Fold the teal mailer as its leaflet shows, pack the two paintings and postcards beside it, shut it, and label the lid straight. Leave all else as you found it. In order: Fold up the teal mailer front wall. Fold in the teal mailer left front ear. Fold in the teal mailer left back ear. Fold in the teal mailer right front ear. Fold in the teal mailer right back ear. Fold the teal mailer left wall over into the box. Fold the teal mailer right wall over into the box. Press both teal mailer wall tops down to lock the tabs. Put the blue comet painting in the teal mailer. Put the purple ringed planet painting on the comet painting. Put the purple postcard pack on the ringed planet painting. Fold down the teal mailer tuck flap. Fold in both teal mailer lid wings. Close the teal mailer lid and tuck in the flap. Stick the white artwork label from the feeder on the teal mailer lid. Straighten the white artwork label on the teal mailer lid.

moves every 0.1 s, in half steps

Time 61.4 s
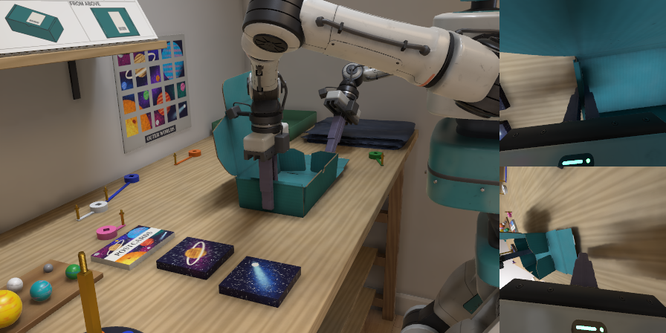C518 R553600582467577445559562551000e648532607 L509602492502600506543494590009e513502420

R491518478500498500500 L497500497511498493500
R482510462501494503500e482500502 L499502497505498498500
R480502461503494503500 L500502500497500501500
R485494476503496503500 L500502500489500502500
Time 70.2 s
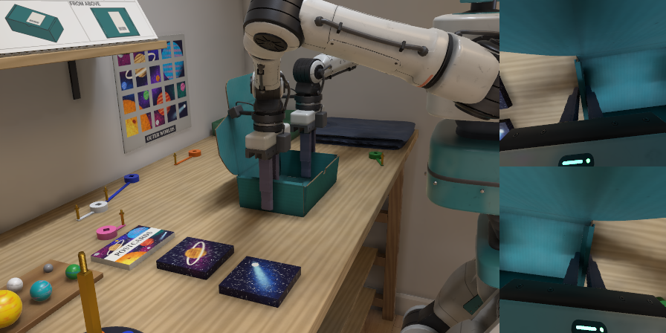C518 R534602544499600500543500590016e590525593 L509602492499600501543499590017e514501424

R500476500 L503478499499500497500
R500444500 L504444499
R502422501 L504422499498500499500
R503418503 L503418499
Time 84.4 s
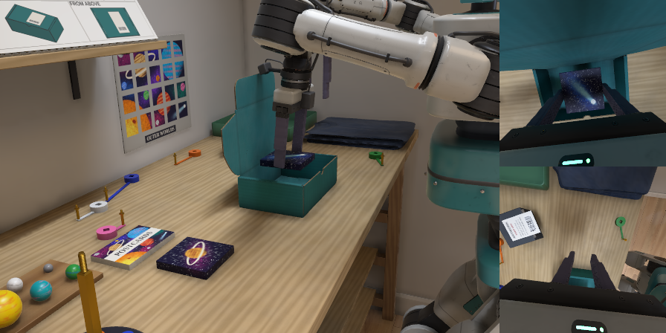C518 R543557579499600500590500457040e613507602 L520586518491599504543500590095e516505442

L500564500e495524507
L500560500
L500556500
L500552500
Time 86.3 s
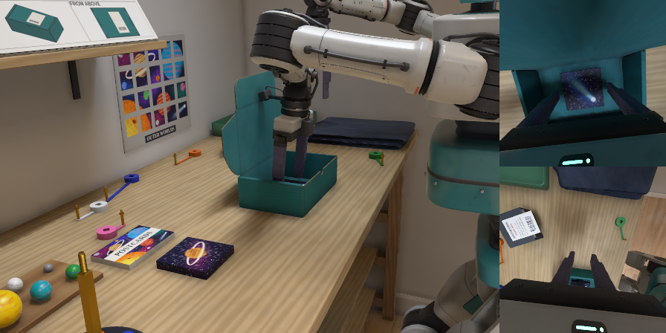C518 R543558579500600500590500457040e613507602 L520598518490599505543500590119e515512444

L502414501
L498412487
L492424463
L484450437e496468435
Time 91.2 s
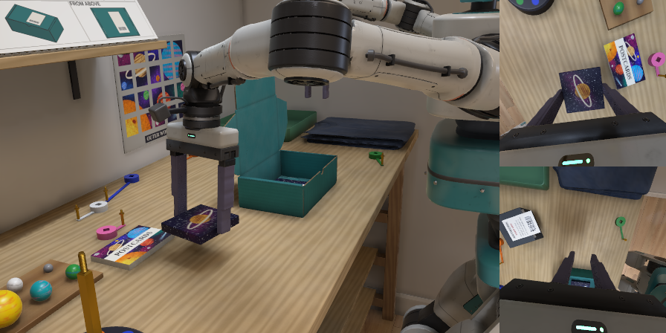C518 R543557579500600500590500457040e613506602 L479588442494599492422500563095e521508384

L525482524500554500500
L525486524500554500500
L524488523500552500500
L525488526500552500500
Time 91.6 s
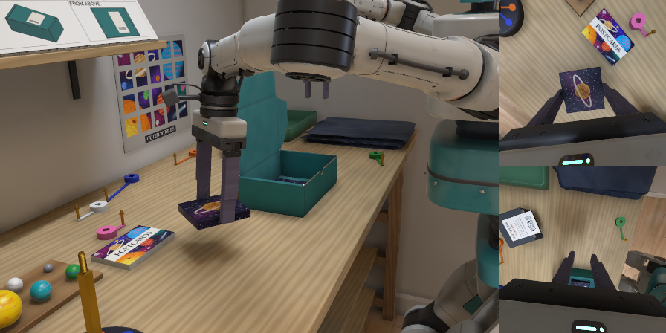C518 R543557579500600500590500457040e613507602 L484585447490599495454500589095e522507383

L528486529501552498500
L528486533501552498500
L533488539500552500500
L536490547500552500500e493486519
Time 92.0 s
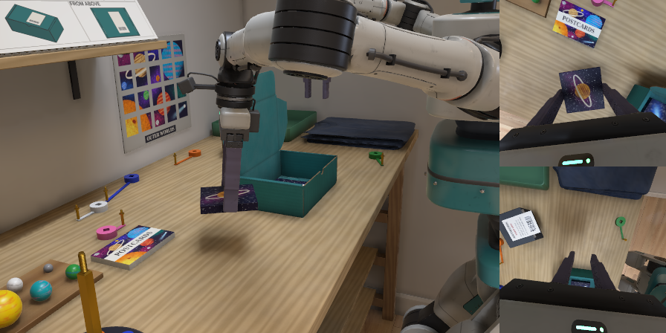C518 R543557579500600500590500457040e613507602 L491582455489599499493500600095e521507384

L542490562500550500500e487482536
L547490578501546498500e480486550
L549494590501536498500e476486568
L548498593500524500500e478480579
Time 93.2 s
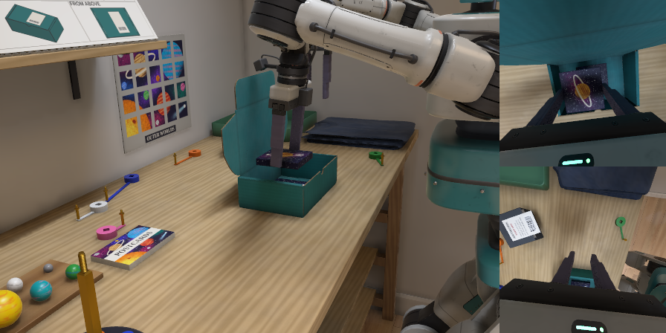C518 R543557579500600500590500457040e613506602 L519581512491599504543500590095e515501436

L510506548
L503502516
hold
hold
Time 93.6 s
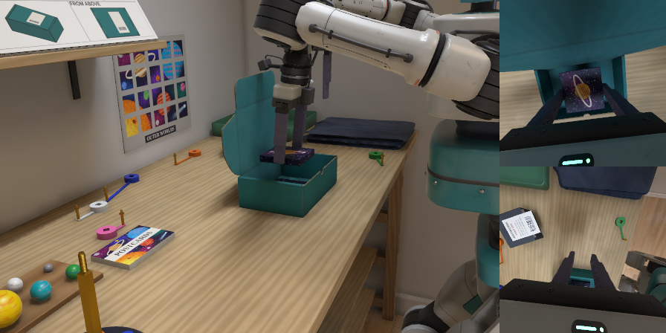C518 R543557579500600500590500457040e613506602 L520582519491599504544500590095e517502442

hold
hold
L498530499
L500562500500498500500
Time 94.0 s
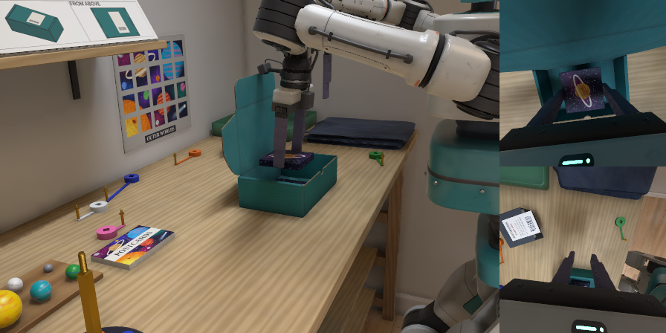C518 R543557579499600500590500457040e613506602 L520584519490599505544500590095e516503442

L502572501
L500564500
L500546500
L500528500
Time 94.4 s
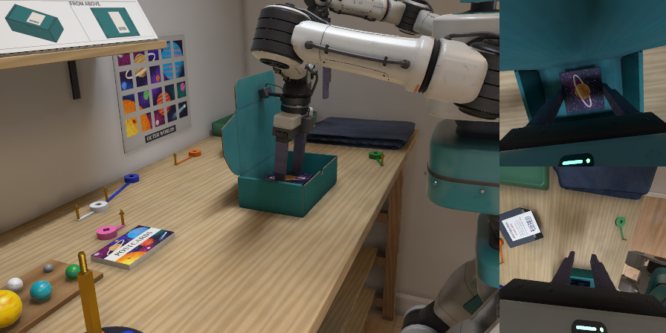C518 R543558579500600500590500457040e613506602 L520599519491599504543500590095e515510444

hold
L500502500
L500500500
hold
L500500500500500500524
hold
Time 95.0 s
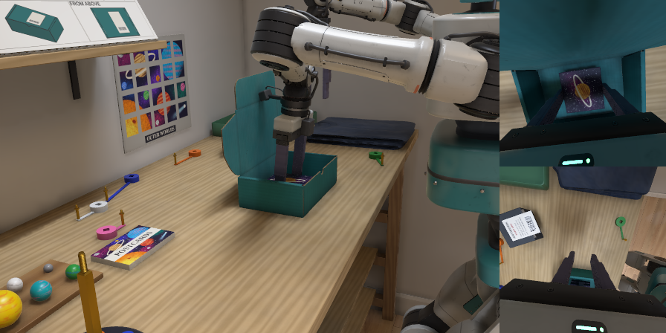C518 R543558579500600500590500457040e613506602 L520600519491599505543500590096e515511445

hold
hold
L500496500
L500478500
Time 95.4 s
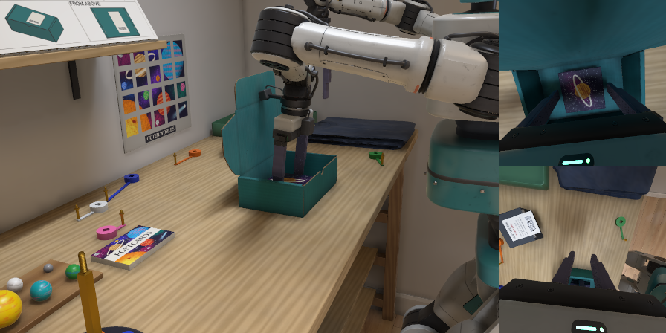C518 R543558579500600500590500457040e613506602 L520599519491599505543500590119e515510444

L500456500
L501432498
L500418494
L496428471e504458465
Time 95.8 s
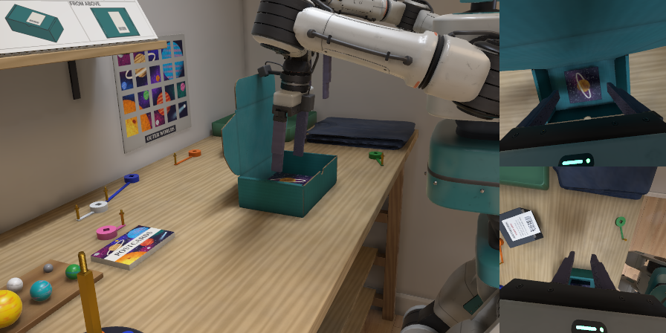C518 R543558579500600500590500457040e613506602 L520583517490599505543500590119e516504442

L488450445e497466442
L482476424e491482423
L478494412
L467500408499488496500
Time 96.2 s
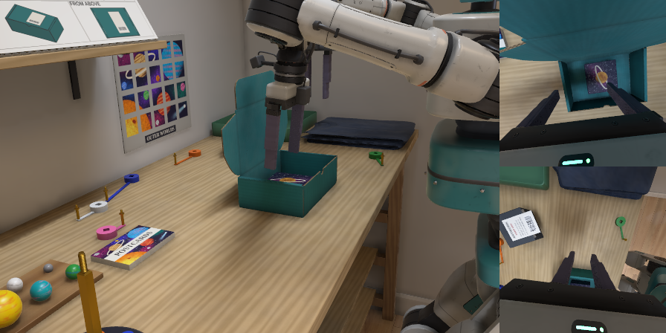C518 R543557579499600500590500457040e613506602 L516579503490599505543499590119e514499426

L454502407500476494500
L450502408503472492500
L450502408503470492500e511512408
L451502406501470492500e517510415
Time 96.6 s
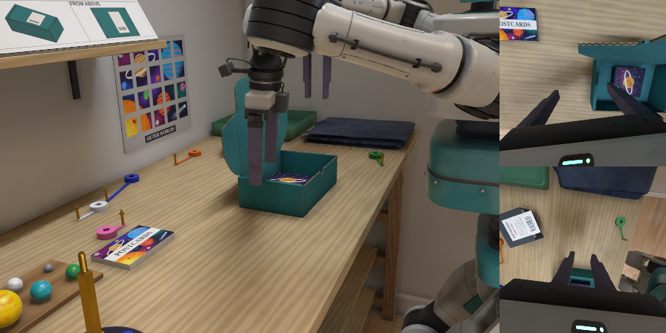C518 R543558579500600500590500457040e613506602 L506579482495600506524496597119e515502404

L447500409500470494500e520516420
L439502415500464494500e520518433
L431506420500458494500e516518448
L419508435501450496500e510510472
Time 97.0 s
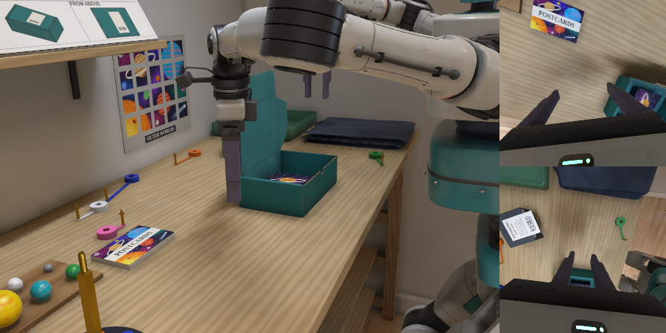C518 R543557579499600500590500457040e613506602 L490580461499600507492493599119e519506389

L410510449499442497500
L404510466499438497500
L402514478498434499500
L400514484497434501500
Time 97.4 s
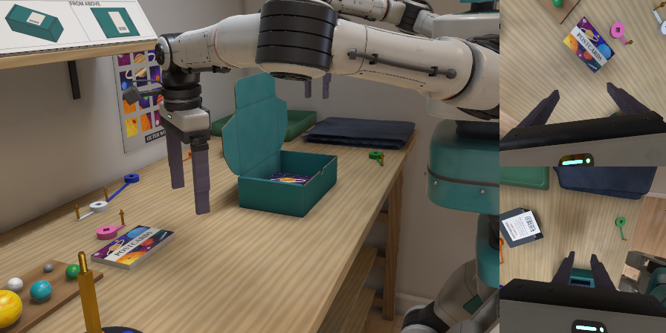C518 R543557579499600500590500457040e613507602 L469582454498600505446495584119e517508391

L398514487497434501500
L400516490497434501500
L403522491497436501500
L428542494497452501500
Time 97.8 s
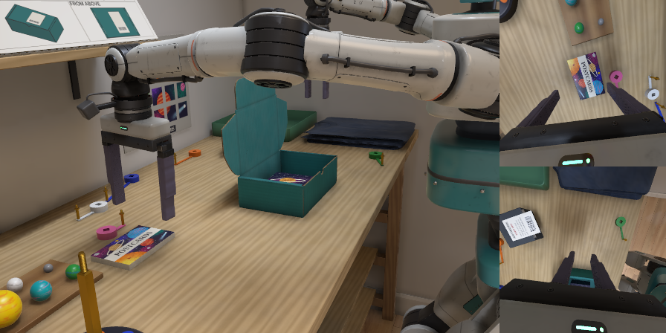C518 R543558579499600500590500457040e613506602 L448587452498600502413497549119e512512406

L455558497497470501500
L478542501499486502500
L492516504
hold
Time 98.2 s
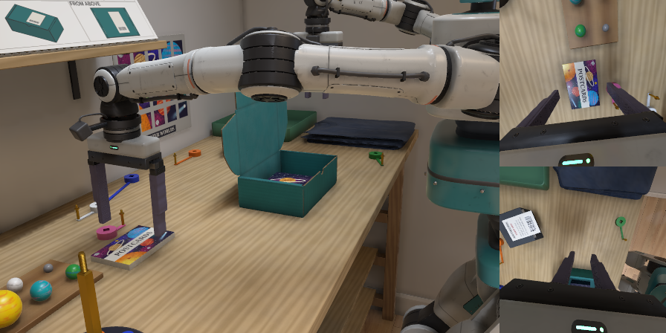C518 R543557579499600500590500457040e613506602 L443594451497600502409497540119e510518413

hold
hold
hold
L502518501500500500493
L502536501
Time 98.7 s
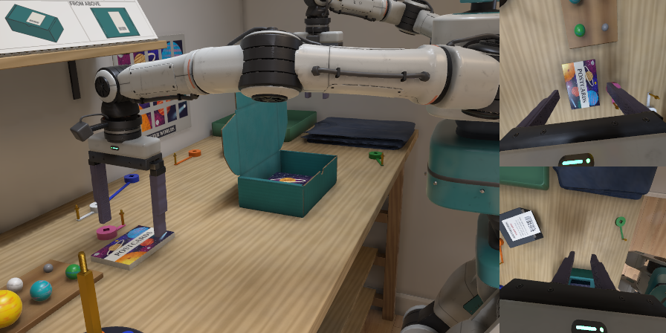C518 R543557579500600500590500457040e613507602 L444595452497600501409497541119e510519413

L502538501500498500500
L501532503
L500526500
L500522500
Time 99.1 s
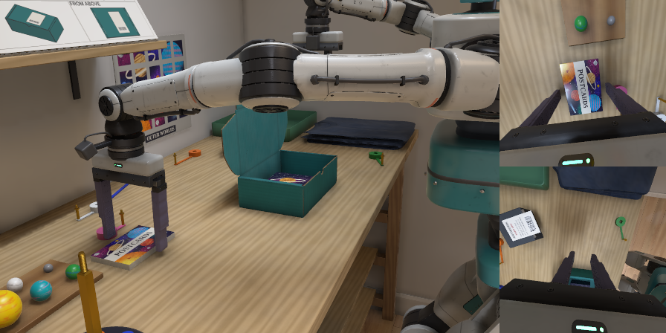C518 R543558579500600500590500457040e613507602 L444603452497600501408497540112e510522414

L500512500
hold
hold
L498500499500500500472
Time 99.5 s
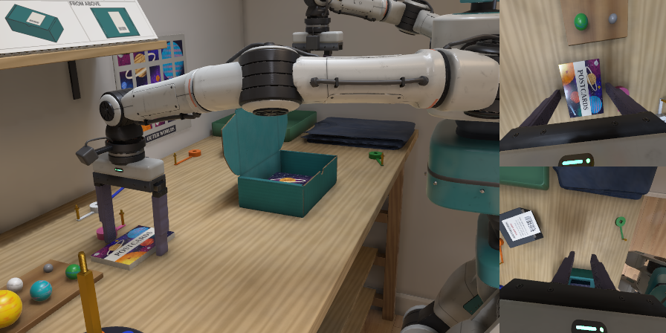C518 R543558579500600500590500457040e613507602 L444604452497600501408497540112e510523414

hold
hold
hold
hold
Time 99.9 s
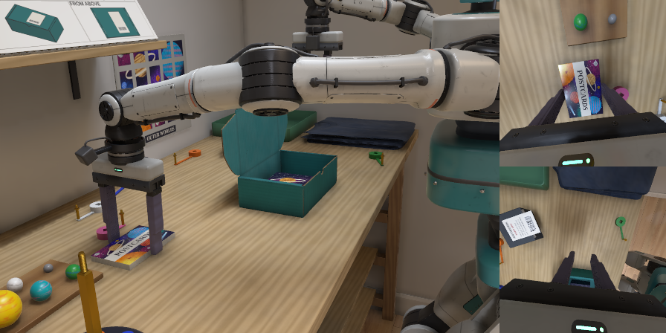C518 R543558579500600500590500457040e613507602 L444604452497600502408497540090e510523414

hold
R500500500500504500500 L500494500
R500496500495518496500 L502466501
R498492499487532493500 L506436500e505460487
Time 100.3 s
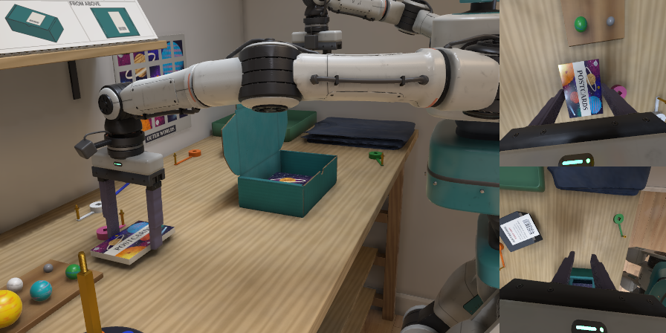C518 R543557579501600498587499451040e613506602 L444602452497600501408497540090e510522413

R498492499486538493500 L525426502e508450471
R498492499486540491500 L549434505500502500500e516450448
R499492497486540491500 L575454505e522458431
R499490497486540493500 L593472507502502501500e526464426
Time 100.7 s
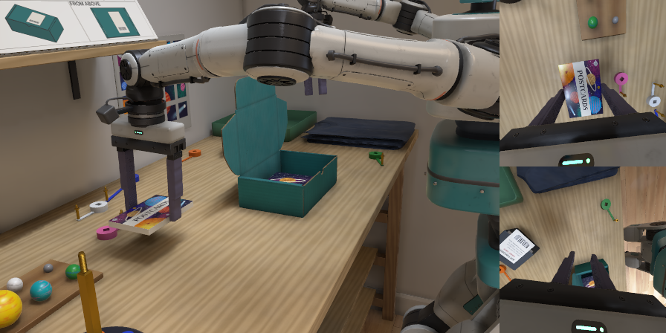C518 R543555579505599485566485426040e611506602 L456587453495600502409495541090e513511403

R497490497486540493500 L601480508
R496492499486538493500 L603480509
R496492499486538493500 L600482510500502500500
R496490499486540493500e506498502 L601482515
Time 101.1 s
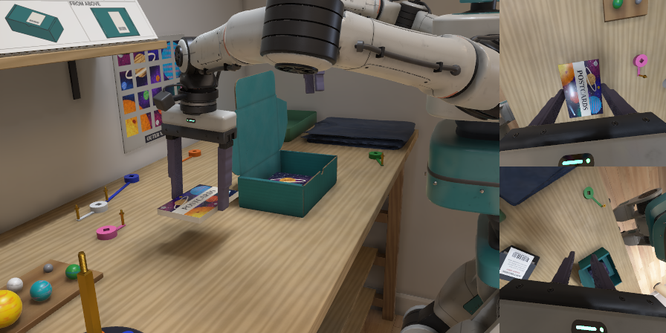C518 R542553578504596472540473412040e612507602 L479583454494600502410493542090e519506389

R496490499486540493500e508496503 L599484527
R494490500486540493500 L592486539501502498500
R494492500484540492500 L582490557
R494492498486538493500 L572492572
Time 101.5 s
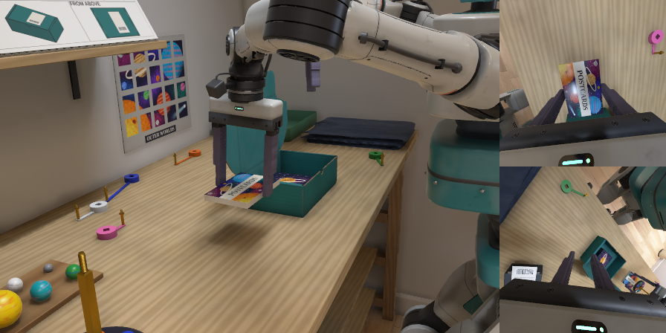C518 R541551578499592460510461409040e614507603 L498581464494600502410493543090e520502389

R494490500486538491500 L559496585e482474570
R494490500486540491500 L550500592502500501500
R494490500486540493500 L543498594
R494490500486540493500 L543498594
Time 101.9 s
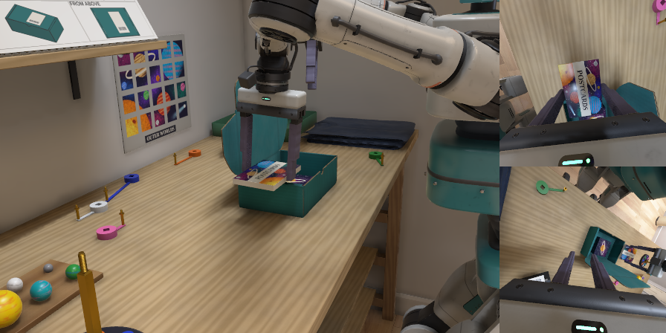C518 R539549578491587452480451415040e617509604 L509580484493600502410493543090e516498406

R493490502486538493500 L543500594
R491490501486538493500 L541500593e499490593
R491490501484540492500 L539502588e505492589
R493490502484540492500 L535504587e508500586
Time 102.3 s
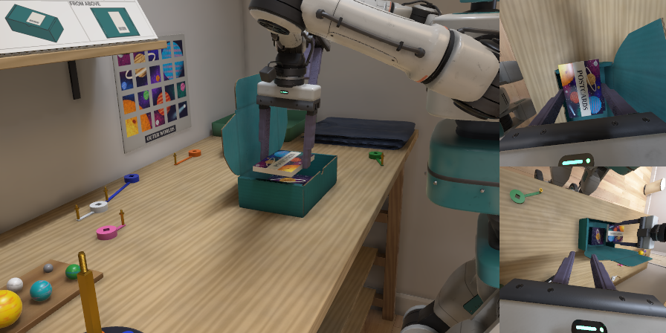C518 R537547579481582446453444432040e622510605 L519581504494600502410493543090e516496427

R493490502486540493500 L529506585e511506582
R493490502488536492500 L524506576e514508575
R496494501491522495500 L513504547502502501500
hold
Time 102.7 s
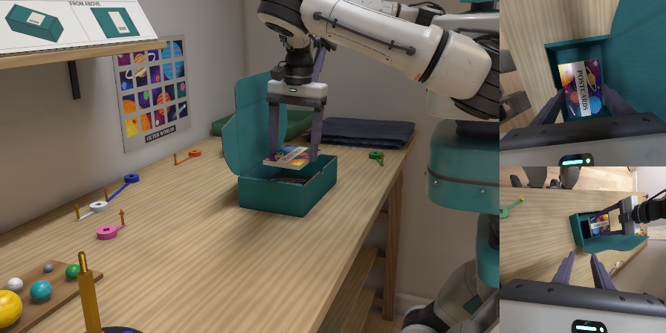C518 R536545579473579445437442448040e626511606 L523582518493600503410493543090e519497443

L500498500
hold
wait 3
R502500501
hold
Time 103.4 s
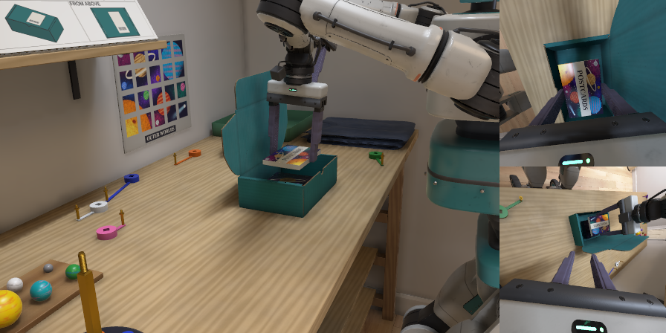C518 R536545579473579445437442448040e627511606 L523582517493600503410493543090e518497442

hold
hold
L500526500
L502550501
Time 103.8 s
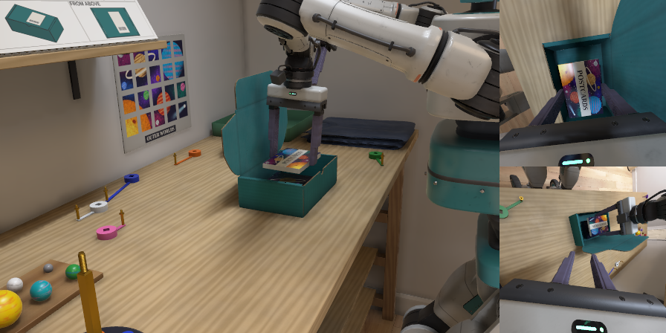C518 R537545579473579445437442448040e627511606 L523584517493600503410493543090e518498443

L504556501
L502546501
L500532500
L498520499
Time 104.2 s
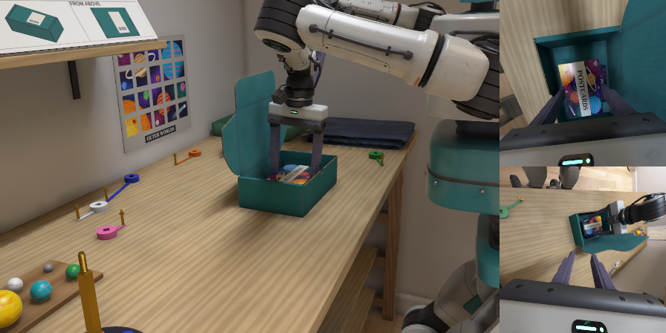C518 R536545579473579445437442448040e627511606 L523595517493600503410493543090e517503445

hold
L500502500
hold
hold
R500500500500500500497 L500500500500498500510
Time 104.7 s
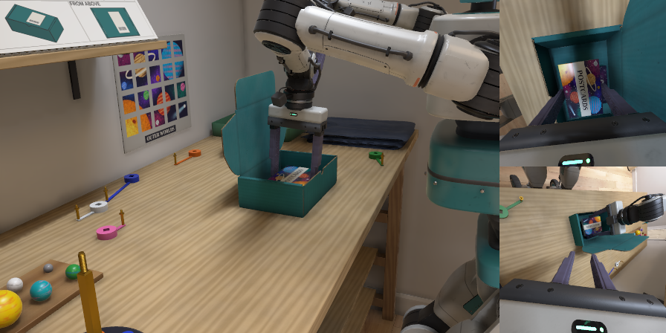C518 R537545579473579445437442448040e627511606 L523595517493600503410493543090e517504445

hold
L500500500500500500500
hold
hold
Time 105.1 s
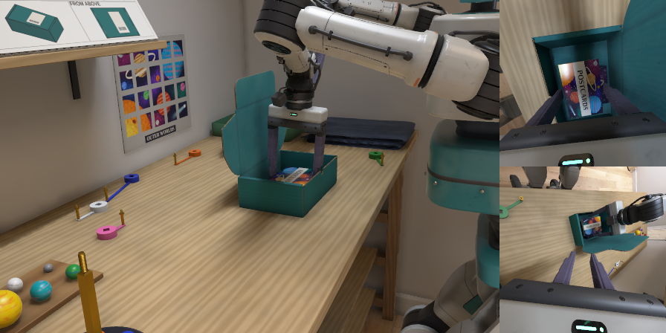C518 R537545579473579445437442448037e627511606 L523595517493600503410493543100e517504445

hold
R493498489490508492500 L500490500
R482496474472520477500 L500474500
R475494463458530468500 L500452500
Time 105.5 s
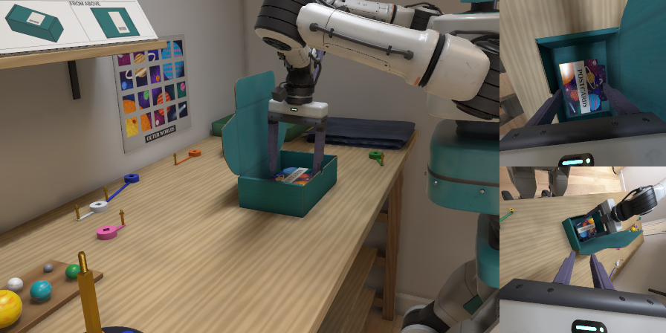C518 R534544575475573436426443463037e624511606 L523591517493600503410493543100e517503444

R472492460454532467500e474502495 L499434497
R471490462454532467500e478508496 L494434481
R471488462455532465500e482516498 L486454455
R469490461453532464500e487520500 L479476433
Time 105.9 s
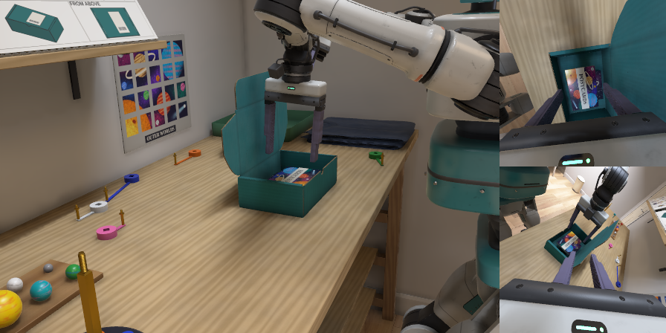C518 R527542567474554420409459502037e618513605 L521579511493600503410492543100e517497438

R468488463454532467500 L476490424
R468488465454534467500 L473490420499500497500e496492422
R468488463455534465500 L467476418496500494500e500492422
R466490458460528469500 L466464416494500492500e504494423
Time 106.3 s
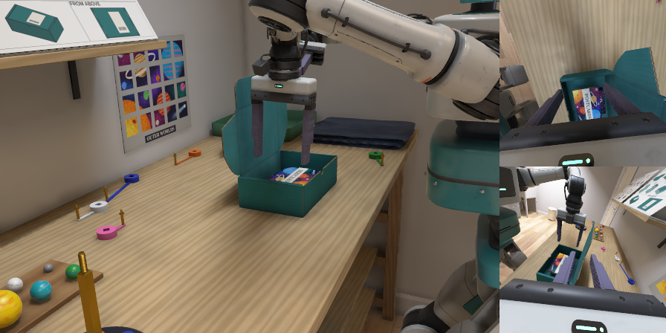C518 R520539558464532412407490535037e618518606 L514575493496600502410495543100e516495420

R463492449468522478500 L466462418494500492500
R464496440478516486500 L474472436496500492500
R468498440 L487488470
R477500456 L498498495
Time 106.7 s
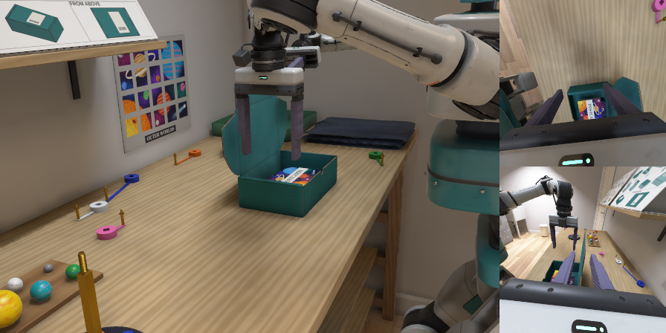C518 R513539547459524412410504543037e616520605 L510570482500600501410500543100e517495407

R490500480
hold
L500500500
hold
R500500500500500500463 L500500500500500500460
L500500500500500500460
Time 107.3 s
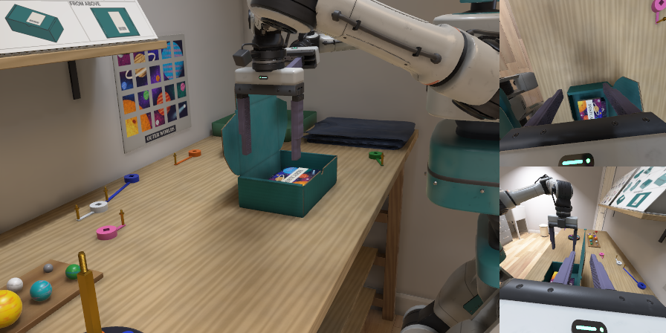C518 R512539545459524412410503543037e615520605 L510570482500600500410500543100e517495408

L500500500500500500460
hold
L500500500500500500460
L500500500500500500470
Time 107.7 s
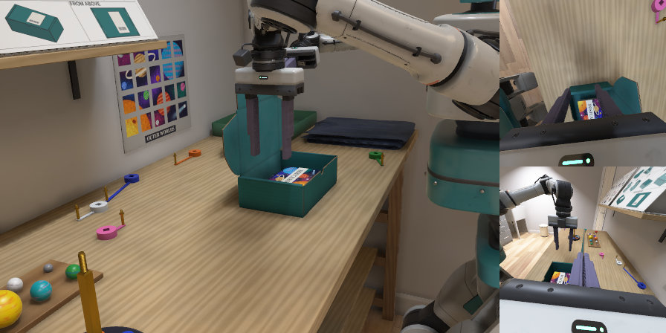C518 R512539544459524412410503543002e615520605 L510570482500600500410500543060e517495408

hold
hold
hold
hold
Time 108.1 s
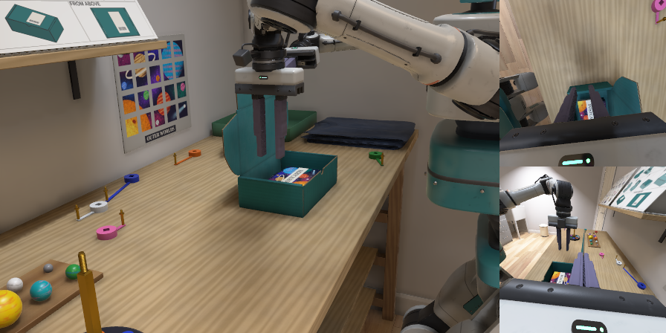C518 R512539545459524412410503543002e615520605 L510570482500600500410500543030e517495408

R510500495510500520500 L496490499
R529502483527500556500 L489470496505500498500
R544506477539500582500 L484456492510500497500
R544512477541500589500 L482454490510500495500
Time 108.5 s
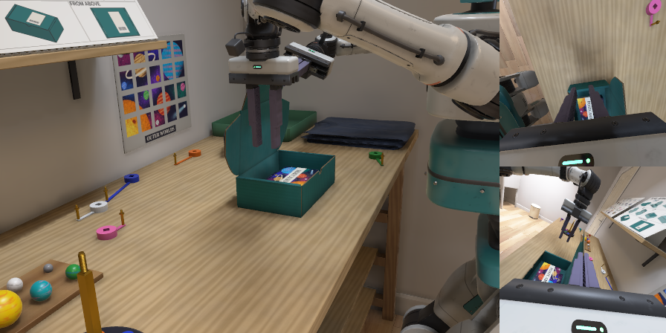C518 R519540541448521417419456539002e626523608 L507563481502600505410500543030e518495404

R540516482541500587500 L482454491508500494500
R540520484540500584500 L484454492508500494500
R533522484536500577500 L481456493510500497500
R523522489533500569500e531526496 L476458496510500497500
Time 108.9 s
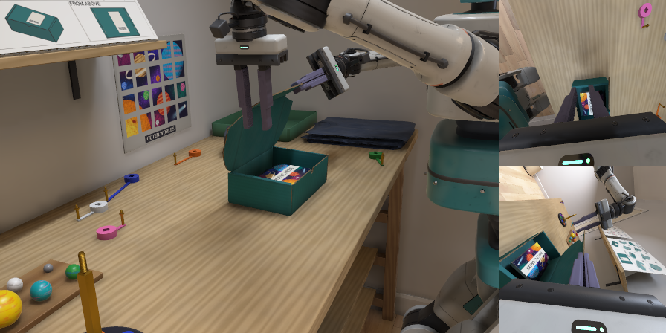C518 R526544537439512422455413522002e640531608 L504554480505599511410500543030e519494400

R513522494530498564500 L472466501508500494500
R508524496529498561500 L468474506511500493500
R505524498529500561500 L464484513510500495500e497502508
R503524499529500561500 L462494516508500494500e494502517
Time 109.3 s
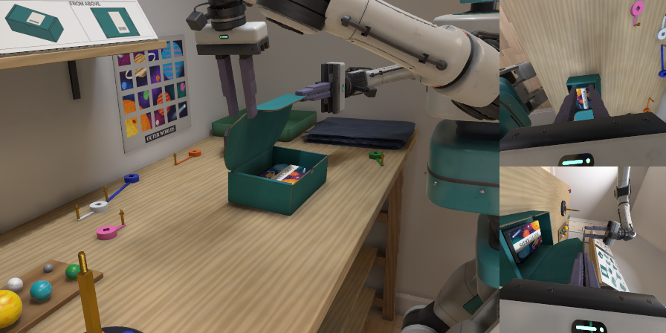C518 R528549536436498423505400498002e643538607 L496548481510598519410501543030e519495400

R498524499529500561500 L462500518508500494500
R496524501529500561500 L464502519508500494500
R495510502515500531500 L465504520508500496500
R492488504487500472500 L468504518505500498500
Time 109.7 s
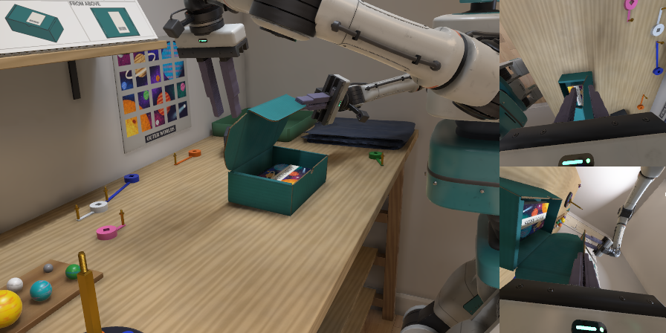C518 R527553537438491422531406486002e641546606 L488549486514596525410502544030e517497405

R490472503469500432500 L471504515505498498500
R488470504466500422500 L484502509
R485470507465500424500 L495500502
R481472510464500423500
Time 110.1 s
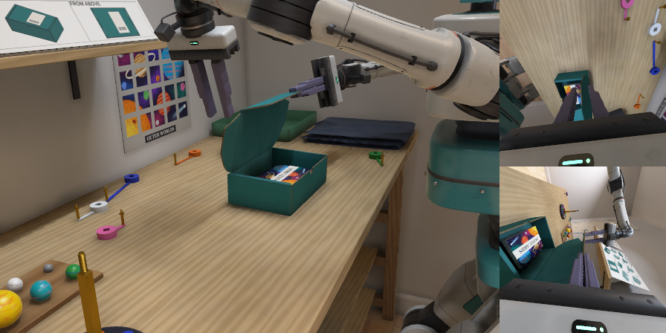C518 R524546538437507423474404512002e640535608 L485549487515595527410502543030e516498408

R476474513464500423500
R480480510472500441500e467462503
hold
R500496500498500495500
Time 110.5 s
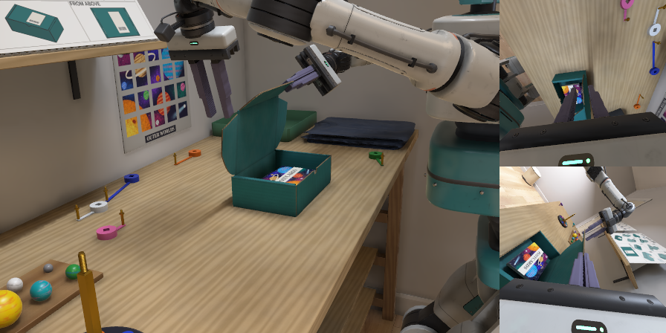C518 R521543540441515421445421526002e634528608 L485549487515595527410502543030e516499408

hold
hold
R500500500500500500528
hold
hold
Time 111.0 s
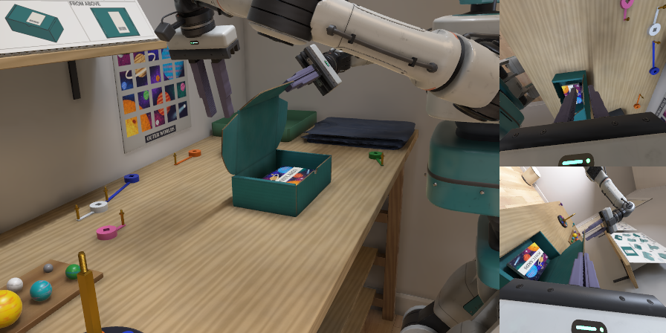C518 R521543540441515421444421527012e634528608 L485549487515595527410502543030e516499408

hold
hold
hold
hold
R506500519499500497500
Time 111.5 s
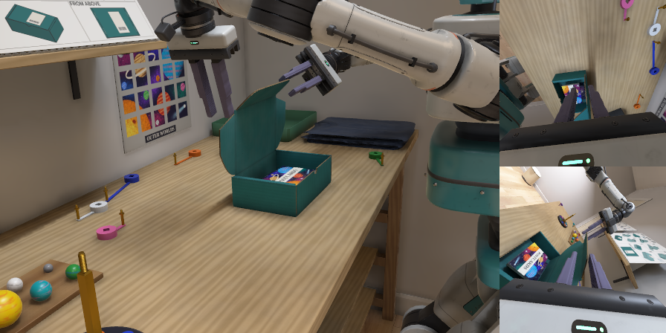C518 R521543540441515421444421526030e634528608 L485549487515595527410502543030e516499408

R516498546494500492500
R521494561501492496500
R519494554516478508500
R514498539527466520500
